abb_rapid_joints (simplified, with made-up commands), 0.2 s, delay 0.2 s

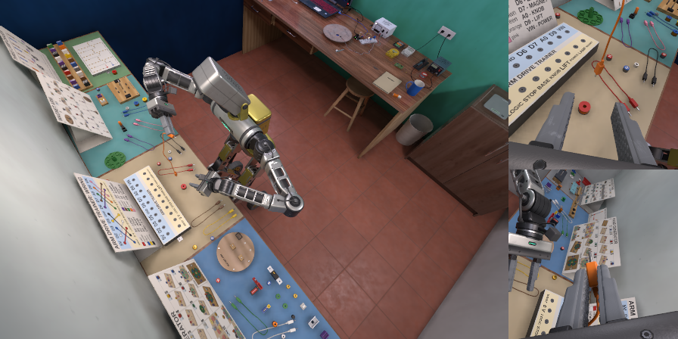R joints 120 43 -76 106 -54 45 -62, 386 19 483, 24 91 -34, 56 16 81, 11. L joints 95 78 -90 134 -72 36 -16, 383 125 214, 36 -77 -53, -91 -43 0, 40. Torso joints 307. Base. Camera 518 622 1245, -34 -32 -88, -78 62 8
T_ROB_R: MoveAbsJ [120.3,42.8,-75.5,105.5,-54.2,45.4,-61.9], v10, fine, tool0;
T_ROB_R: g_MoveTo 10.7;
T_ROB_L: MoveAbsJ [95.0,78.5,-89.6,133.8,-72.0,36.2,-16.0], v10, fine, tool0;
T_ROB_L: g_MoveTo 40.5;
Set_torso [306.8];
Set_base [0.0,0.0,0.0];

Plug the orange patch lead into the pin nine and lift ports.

T_ROB_R: g_MoveTo 0.0;
